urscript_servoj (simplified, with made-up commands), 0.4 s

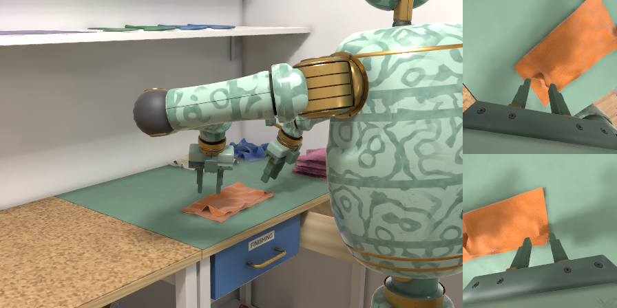R joints 82 26 -95 104 71 -86 97, 522 -58 863, 44 10 -89, 24 -97 0, 35. L joints 86 45 -95 108 87 -78 54, 511 168 874, 28 -14 -95, -60 -80 -6, 37. Torso joints 306. Base. Camera -603 995 1312, 75 -61 -24, -63 -78 0
right: servoj([1.4243, 0.4589, -1.6587, 1.8158, 1.2407, -1.4943, 1.6886])
right: rq_move(173)
left: servoj([1.4986, 0.7792, -1.6591, 1.8913, 1.5112, -1.3625, 0.9383])
left: rq_move(170)
set_torso([0.306])
set_base([0.000, 0.000, 0.0000])

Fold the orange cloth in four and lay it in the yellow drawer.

right: servoj([1.4315, 0.4458, -1.6615, 1.8216, 1.2676, -1.5211, 1.7076])
right: rq_move(166)
left: servoj([1.5246, 0.7444, -1.6432, 1.7554, 1.7018, -1.3632, 0.5024])
left: rq_move(166)
set_base([0.000, 0.000, 0.0002])
